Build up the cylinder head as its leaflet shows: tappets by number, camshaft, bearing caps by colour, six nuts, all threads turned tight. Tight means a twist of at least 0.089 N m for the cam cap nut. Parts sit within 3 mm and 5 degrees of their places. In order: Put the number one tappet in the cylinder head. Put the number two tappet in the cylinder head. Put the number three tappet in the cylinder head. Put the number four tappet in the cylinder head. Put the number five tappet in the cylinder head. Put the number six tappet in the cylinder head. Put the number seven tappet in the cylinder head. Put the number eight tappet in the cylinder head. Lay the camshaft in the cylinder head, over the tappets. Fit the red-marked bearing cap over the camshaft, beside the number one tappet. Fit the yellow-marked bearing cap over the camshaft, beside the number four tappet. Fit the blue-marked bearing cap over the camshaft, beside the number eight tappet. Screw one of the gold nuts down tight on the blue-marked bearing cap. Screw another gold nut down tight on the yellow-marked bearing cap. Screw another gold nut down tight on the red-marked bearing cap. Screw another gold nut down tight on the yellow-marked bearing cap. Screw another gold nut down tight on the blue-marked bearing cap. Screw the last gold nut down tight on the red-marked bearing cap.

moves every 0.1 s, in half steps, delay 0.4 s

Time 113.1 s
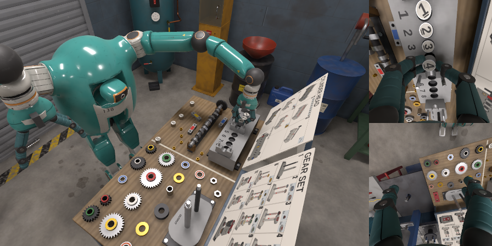C545 R415605333501600500569500573126t500425646i512574647m488574647e346573344 L570671428499600500576500435019t500518645i512482646m488481647e520598481

L499512497501500503500
L499524497500500504500
L499526497500500504500
L502520501
L500518500
L498518499
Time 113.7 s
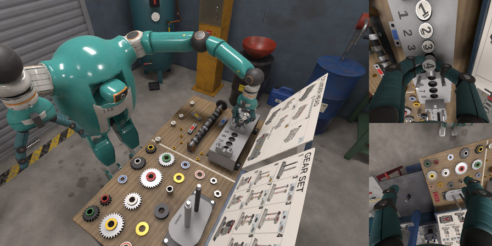C545 R415605333501600500569500573126t500425646i512574647m488574647e346573344 L570672428499600500576501435019t500518645i512482646m488481647e520599481

L500516500
hold
hold
L500502500t500495499i500504499m500506498
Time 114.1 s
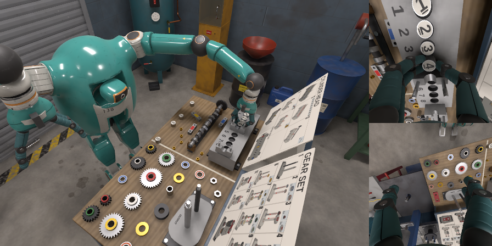C545 R415605333501600500569500573126t500425646i512574647m488574647e346573344 L570676428497600500576502435019t500518645i512482646m488481647e520602479

L502500501t500500501i500501500m500501500
L502498501t500502500i500499500m500499500
L500494500t500503500i500497500m500497500
L500474500t500504500i500496500m500496500
L496450500t500508500i500492500m500493500
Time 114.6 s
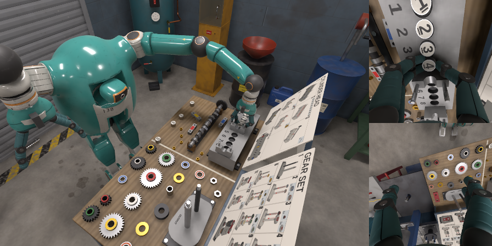C545 R415606333501600500569499573126t500425646i512574647m488574647e346573344 L570678428497600500576502435019t500517645i512481646m488480647e520603479

L482426500t500513500i500489500m500489499
L465414499500498500500m500492499
L437432497500494500500e493430543
L412466499503492499500e493440548
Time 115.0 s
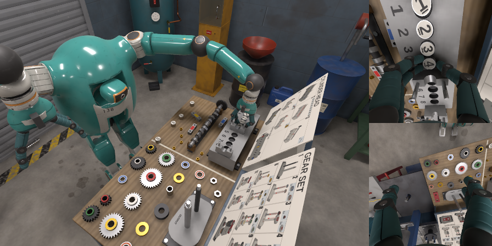C545 R415606333501600500569500573126t500425646i512574647m488574647e346573344 L570675428497600500576502435026t500521646i512479647m488477648e520602479

L395498497503490499500
L387524496500490500500
L383540496500490500500
L383544496502490501500
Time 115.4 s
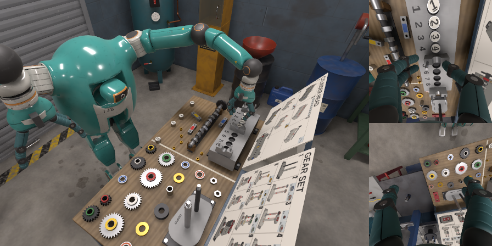C545 R415605333501600500569500573126t500425646i512574647m488574647e346573344 L563660427498600499577501437048t500533646i512468647m488468647e519590486

L384542494502490501500
L385542495500488500500
L385544495500488500500e494490475
L384546494500490500500
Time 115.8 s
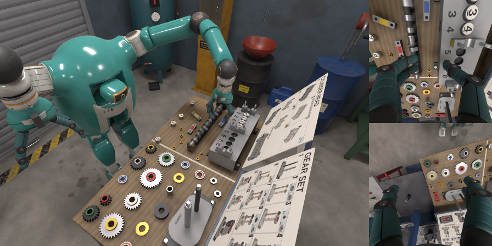C545 R415606333501600500569499573126t500425646i512574647m488574647e346573344 L538663426499600500582501443049t500534646i512468647m488467647e518583495

L384544494500490500500
L385544495500490500500
L387542496501488498500
L389542497500488500500
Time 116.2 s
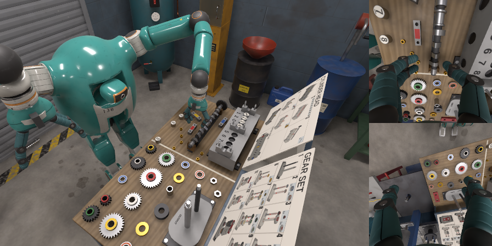C545 R415605333501600500569500573126t500425646i512574647m488574647e346573344 L513673425499600500586501449049t500534646i512468647m488467647e517581492

L405536495500492500500
L425528496500494500500e475508435
L455516497
L485506500499498502500
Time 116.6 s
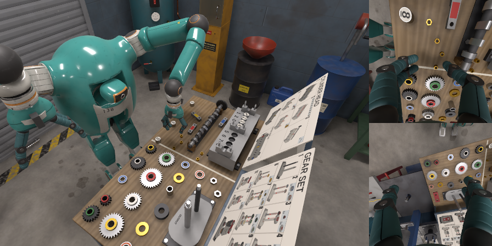C545 R415606333501600500569500573126t500425646i512574647m488574647e346573344 L487682423500600500590500456049t500534646i512468647m488467647e514582479

hold
L502500501
hold
hold
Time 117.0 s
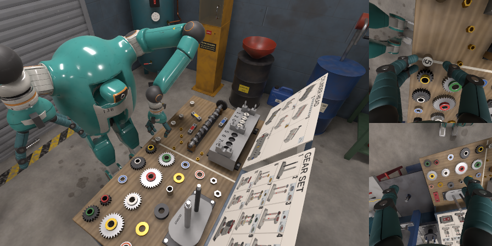C545 R415606333501600500569500573126t500425646i512574647m488574647e346573344 L470688422500600500592500460049t500534646i512468647m488467647e510583465

L497508496t500495500i500505500m500505500
L496520494501500498500
L496528494t500495500i500505500m500505500
L495530496t500495500i500505500m500505500
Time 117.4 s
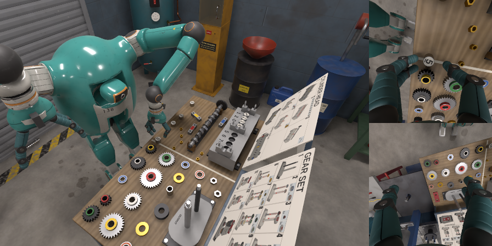C545 R415606333501600500569500573126t500425646i512574647m488574647e346573344 L470688422500600500592500461049t500534646i512468647m488467647e510584466

L497524496t500495500i500505500m500505500
L498516499t500495500i500505500m500505500
L500508500t500495500i500505500m500505500
Lt500495500i500505500m500505500
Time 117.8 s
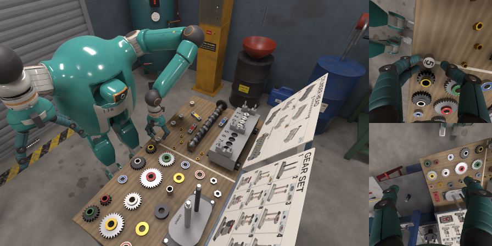C545 R415606333501600500569500573126t500425646i512574647m488574647e346573344 L469693421500600500592500461039t500529646i512473647m488472647e510586463

Lt500495500i500505500m500505500
Lt500495500i500505500m500505500
Lt500499500i500505500m500501500
Lt500497499i500502499m500502499
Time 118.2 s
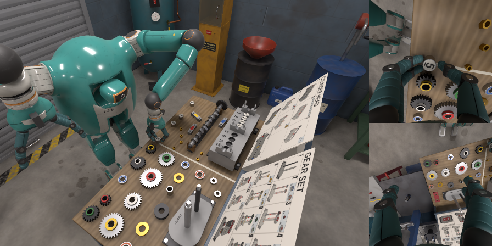C545 R415605333501600500569500573126t500425646i512574647m488574647e346573344 L469696421500600500592500461027t500522646i512479647m488478647e510589461

Lt500493497i500504498m500506498
Lt500491497i500505498m500507498
hold
L502496501m500507498
L506478501i500506498
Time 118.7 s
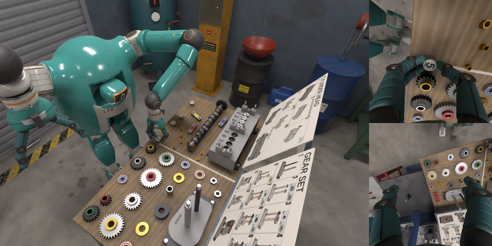C545 R415606333501600500569500573126t500425646i512574647m488574647e346573344 L469696421500600500592500461022t500520646i512482647m488480647e510589461

L518460500
L553454496
L587460492
L608464491e521486563
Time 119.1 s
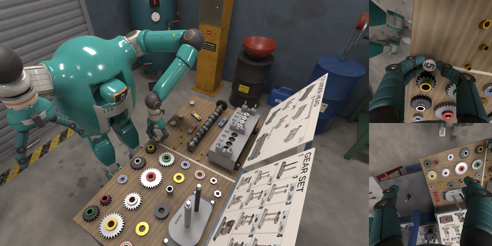C545 R415606333501600500569500573126t500425646i512574647m488574647e346573344 L469696421500600500592500461020t500519645i512482647m488481647e510589461

L614468492e518492557
L617468491e514498551
L619466491500500500500e511502543
L619468491e510506531
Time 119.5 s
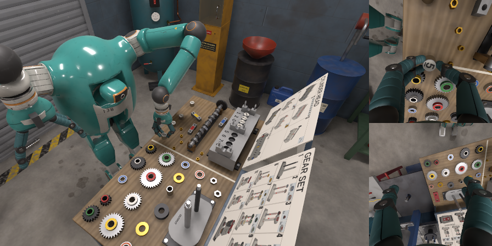C545 R415605333501600500569499573126t500425646i512574647m488574647e346573344 L480687420501600500592499461020t500519645i512483646m488481647e513584471

L617472491e509512518
L618468489500500500500e507512510
L618466489e504514497
L617468491500500500500e502518486
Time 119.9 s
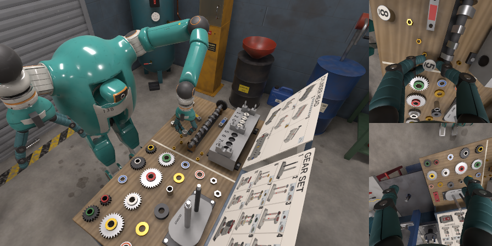C545 R415605333501600500569499573126t500425646i512574647m488574647e346573344 L506679419500600500592500461020t500519645i512483646m488481647e516583482

L617470491t500491497m500508497e501524474
L612474491e498528462
L604476491498500499500t500490496i500507498m500509497
L571500494t500489496i500508498
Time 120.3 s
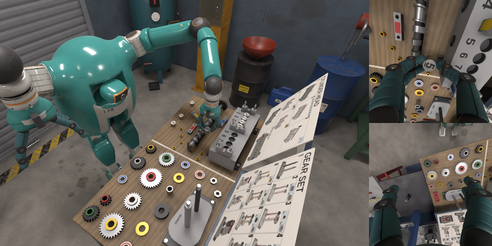C545 R415605333501600500569500573126t500425646i512574647m488574647e346573344 L533673417500600501592500461020t500519645i512483646m488481647e518586484

L537524497
L516520499
hold
hold
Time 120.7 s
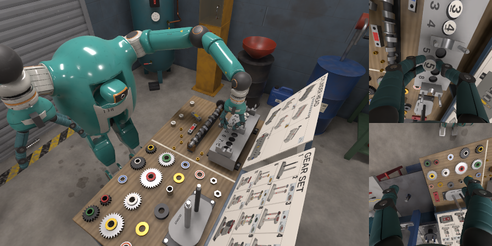C545 R415605333501600500569500573126t500425646i512574647m488574647e346573344 L557667415499600501592501461019t500519645i512483646m488481647e517593476

hold
hold
Lt500491497i500506498
L500500500t500493497i500505498m500507498
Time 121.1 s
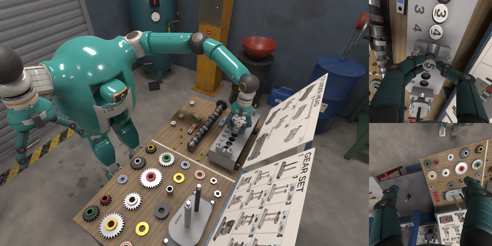C545 R415605333501600500569500573126t500425646i512574647m488574647e346573343 L562670415500600500592500461019t500518645i512483647m488481647e517597473

hold
hold
L499514497
L499526497
L501528498503500499500
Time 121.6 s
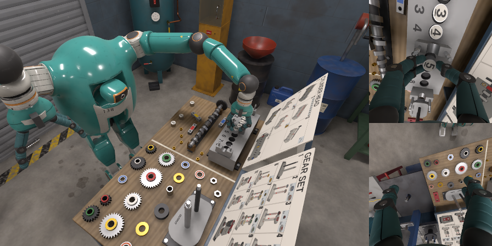C545 R415606333501600500569500573126t500425646i512574647m488574647e346573343 L562670415500600500592500461020t500519645i512483647m488481647e517597473

L501522498
L500520500500500500500
L500518500
L500518500t500492498i500507498m500508498
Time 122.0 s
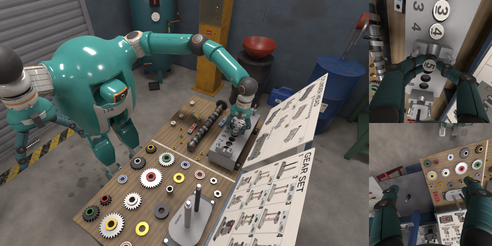C545 R415606333501600500569500573126t500425646i512574647m488574647e346573343 L562674415500600501592500461020t500519645i512483646m488481647e517599472

hold
hold
Lt500490497i500507498m500509497
Lt500492498i500506498m500507498
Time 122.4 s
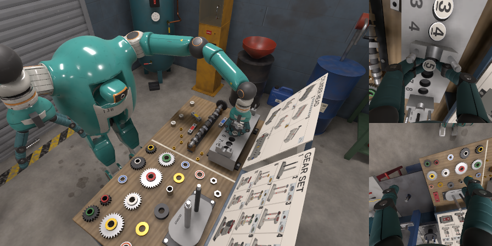C545 R415606333501600500569500573126t500425646i512574647m488574647e346573343 L562678415500600501592500461020t500518645i512483646m488481646e517601471

L500500500t500497499i500502499m500503499
L500498500t500501500i500499500m500499500
Lt500502500i500498500m500498500
L500494500t500503500i500497500m500497500
L500474500t500504500i500496500m500496500
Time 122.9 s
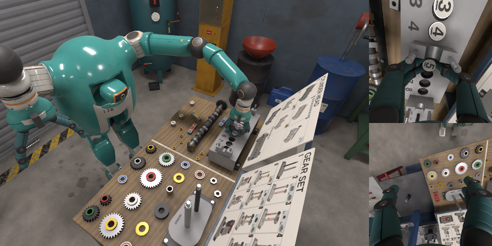C545 R415606333501600500569500573126t500425646i512574647m488574647e346573343 L562678415500600501592500461019t500518645i512483646m488481647e517601471

L498450504t500512500i500488500m500489500
L492426516t500512500i500488500
L484412530500502500500
L469430556500504500500i500496500
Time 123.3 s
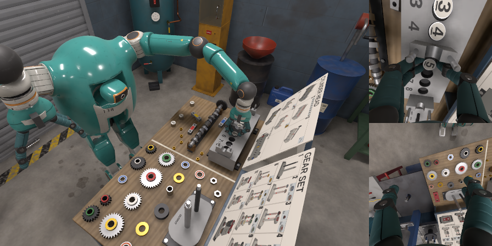C545 R415606333501600500569500573126t500425646i512574647m488574647e346573343 L562677415500600501592500461025t500521645i512480647m488478647e517601472

L454460580500504500500
L446496596502506501500e501460615
L444522602502506501500e496478617
L443536604499506502500e491490613
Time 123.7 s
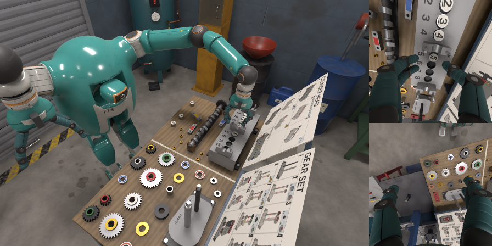C545 R415605333501600500569499573126t500425646i512574647m488574647e346573343 L559660419501600501592499460048t500533645i512468647m488468647e518591478

L443538604499506502500
L441538603501506503500
L441540603501506503500
L440540605500506500500
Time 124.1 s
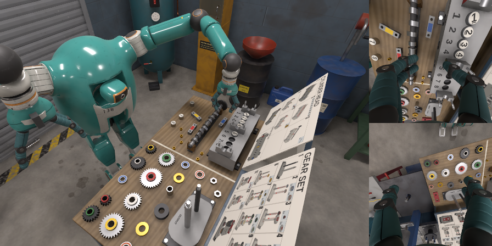C545 R415606333501600500569499573126t500425646i512574647m488574647e346573343 L547661440501600501590499457049t500534645i512468647m488468647e518583503

L440540605500506500500
L443540604501506503500
L444540602501506503500
L448544593500506500500
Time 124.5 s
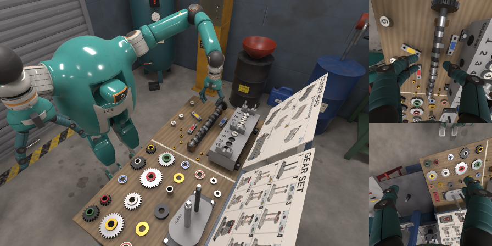C545 R415606333501600500569499573126t500425646i512574647m488574647e346573344 L534669463501600500588500453049t500534645i512468647m488468647e513584527

L454548580500504500500
L469552552
L487548523
L497530505
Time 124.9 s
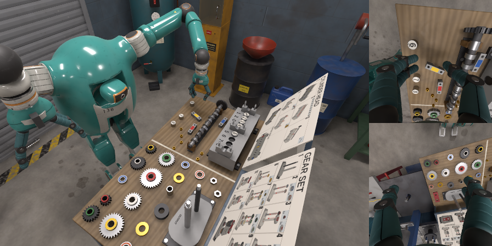C545 R415606333501600500569499573126t500425646i512574647m488574647e346573344 L521678485500600500586500449049t500534645i512468647m488468647e502589549

hold
hold
L500500500500502500500
hold
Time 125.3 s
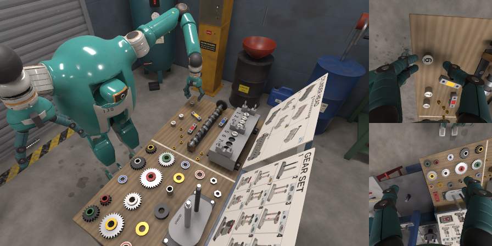C545 R415606333501600500569499573126t500425646i512574647m488574647e346573344 L515688495500600500585500447049t500534645i512468647m488468647e496591556

hold
hold
hold
L496508498t500495500i500505500m500506500
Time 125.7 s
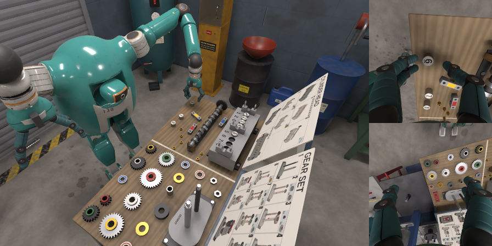C545 R415605333501600500569500573126t500425646i512574647m488574647e346573344 L515689495500600500585500447049t500534645i512468647m488468647e497591556

L495518497
L495526497t500495500i500505500
L495530497t500495500i500505500m500506500
L496524498t500495500i500505500m500506500
L500514500t500495500i500505500m500506500
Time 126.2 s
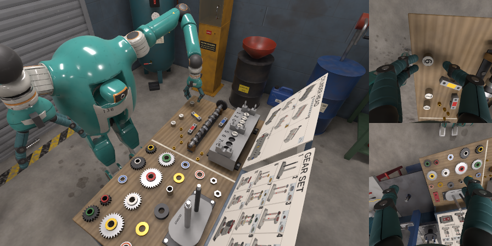C545 R415605333501600500569500573126t500425646i512574647m488574647e346573344 L515689495500600500585500447047t500533645i512469647m488469647e497591555

L500508500t500495500i500505500m500506500
Lt500495500i500505500m500506500
Lt500495500i500505500m500506500
Lt500495500i500505500m500506500
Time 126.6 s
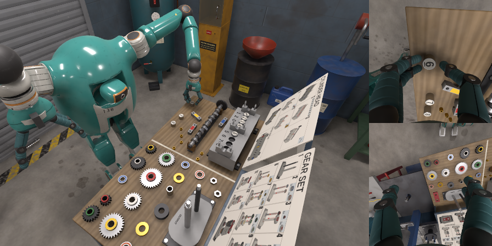C545 R415606333501600500569500573126t500425646i512574647m488574647e346573344 L514695494500600500585500447033t500526645i512475647m488476647e500591552

Lt500501500i500505500m500501499
Lt500497499i500501499m500504498
Lt500493497i500504498m500507497
Lt500488496i500506498m500509498
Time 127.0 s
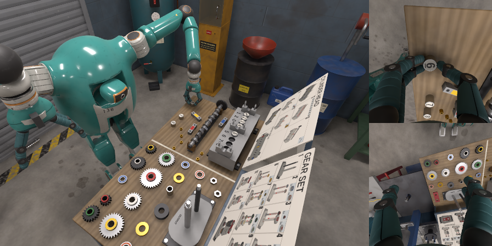C545 R415606333501600500569500573126t500425646i512574647m488574647e346573344 L514696494500600500585500447023t500521646i512481647m488482647e501591552

Lt500490497i500505499m500507498
L500496500
L503478495t500492497i500505498m500508497
L508458484
